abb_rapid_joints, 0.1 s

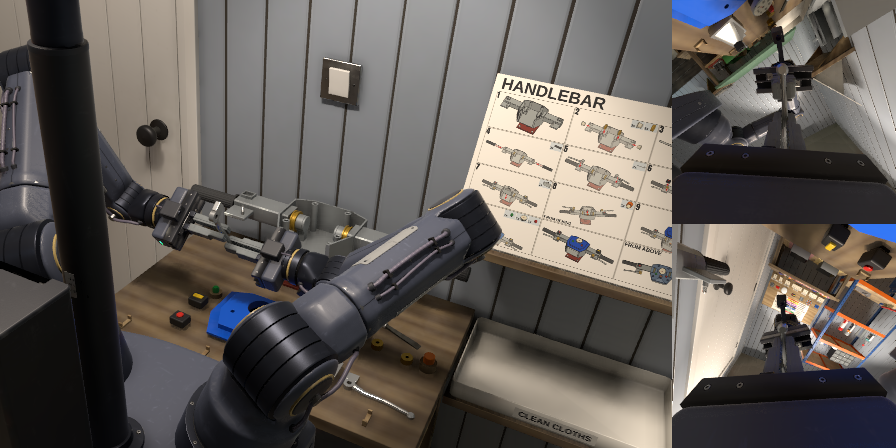R joints 19 69 28 103 70 48 -11, 438 96 173, 1 100 0, -87 1 -50, 6. L joints 25 47 2 107 59 80 -13, 415 107 210, 0 -100 -1, 79 -1 61, 7. Torso joints 560. Base. Camera -473 -458 850, 81 31 -50, 40 -91 9
T_ROB_R: MoveAbsJ [18.6,68.7,27.5,102.8,69.8,47.8,-10.8], vmax, fine, tool0;
T_ROB_R: g_MoveTo 5.8;
T_ROB_L: MoveAbsJ [25.2,46.7,2.0,106.9,59.2,80.4,-13.0], vmax, fine, tool0;
T_ROB_L: g_MoveTo 7.4;
Set_torso [559.8];
Set_base [0.0,0.0,0.0];

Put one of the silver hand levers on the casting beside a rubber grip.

T_ROB_R: MoveAbsJ [18.6,68.7,27.5,102.8,69.8,47.7,-10.6], vmax, fine, tool0;
T_ROB_R: g_MoveTo 27.8;
T_ROB_L: MoveAbsJ [25.3,46.7,2.1,106.9,59.4,80.6,-13.0], vmax, fine, tool0;
T_ROB_L: g_MoveTo 0.0;
Set_base [0.0,0.1,0.0];
